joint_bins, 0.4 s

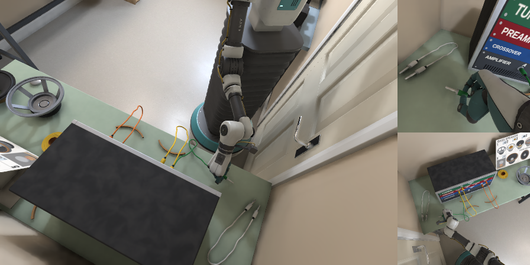R joints 23 5 66 -14 -50 60, 596 -308 827, 25 23 -94, 67 -74 0, 2, tips 17 35 106, 18 57 108, 7 45 63, -10 42 56, -22 42 51. Torso joints 427. Base. Camera 763 -548 1632, -43 20 -88, 19 97 12

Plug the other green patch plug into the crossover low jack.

119 132 170 156 105 142 1 130 138 121 130 120 121 128 128 129 128 128 128 128 128 128 128 128 128 128
